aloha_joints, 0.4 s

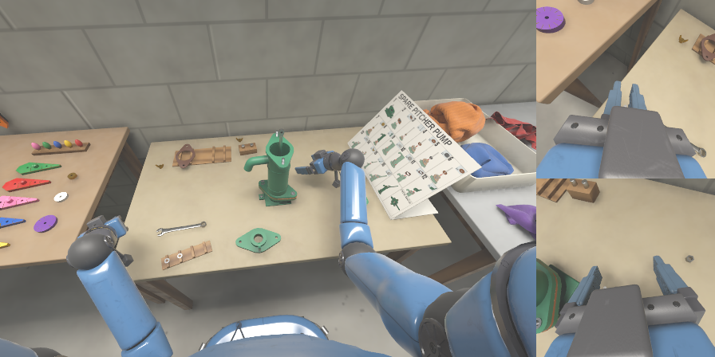R joints 14 26 81 37 -75 -51, 703 -239 51, 59 45 -67, 60 -80 0, 94. L joints 29 -6 132 0 -76 0, 472 434 109, 67 37 -64, 48 -88 0, 18. Torso joints 515. Base. Camera 106 -9 716, 63 -7 -78, -11 -99 0
[0.510, -0.102, 2.305, 0.003, -1.333, -0.008, 0.19, 0.247, 0.446, 1.406, 0.645, -1.304, -0.888, 1.00, 0.515, 0.000, 0.000, 0.000]

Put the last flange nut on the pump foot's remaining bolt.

[0.492, -0.099, 2.302, -0.015, -1.333, 0.005, 0.19, 0.252, 0.455, 1.382, 0.651, -1.297, -0.898, 1.00, 0.515, 0.010, -0.012, 0.000]
